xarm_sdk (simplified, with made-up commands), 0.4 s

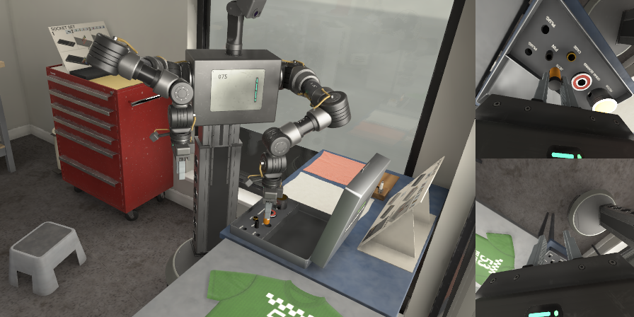R 399 -268 233, 0 0 -100, -100 0 0, 34. L 473 37 78, 0 0 -100, -93 36 0, 22. Base. Camera 1596 -469 916, -84 28 -45, 29 96 7
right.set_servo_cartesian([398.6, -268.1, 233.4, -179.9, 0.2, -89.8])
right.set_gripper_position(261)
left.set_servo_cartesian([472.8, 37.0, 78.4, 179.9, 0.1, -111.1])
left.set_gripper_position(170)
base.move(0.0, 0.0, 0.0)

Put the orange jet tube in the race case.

left.set_servo_cartesian([476.2, 44.6, 74.5, 179.8, 0.1, -111.1])
left.set_gripper_position(127)
